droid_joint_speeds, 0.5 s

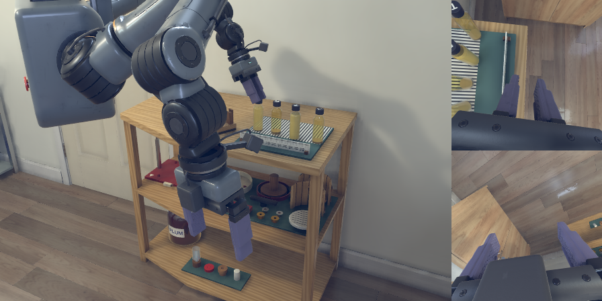R joints 131 20 84 122 66 21 -81, 151 -621 233, 13 -4 -99, -37 92 -9, 94. L joints 108 33 -111 103 -45 6 -72, 550 39 195, 26 -44 -86, -84 -55 2, 26. Torso joints 514. Base. Camera -54 -1152 659, 34 83 -44, 92 -39 -2

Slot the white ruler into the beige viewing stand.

[0.00, 0.00, 0.00, 0.00, 0.00, 0.00, 0.00, 0.00, -0.23, 0.03, -0.02, -0.20, 0.32, -0.24, -0.12, 0.72, 0.000, 0.000, 0.000, 0.000]
